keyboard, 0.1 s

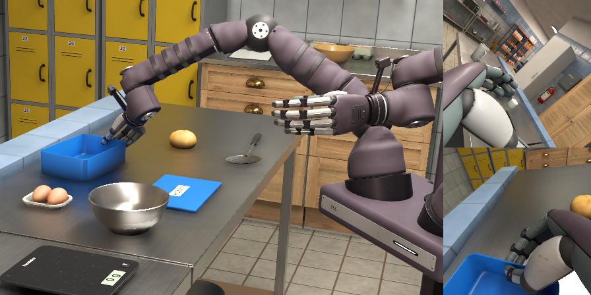R -296 593 2029, -65 72 25, 35 0 94, 0, tips 15 32 140, 21 46 140, 4 46 141, -13 45 137, -27 45 121. L 148 316 1397, -93 11 36, 37 9 93, 114, tips 15 24 137, 21 -109 141, 4 -109 141, -13 -110 136, -28 -111 118. Camera 649, 1 28 96, 100 -5 0

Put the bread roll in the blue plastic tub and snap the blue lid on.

-
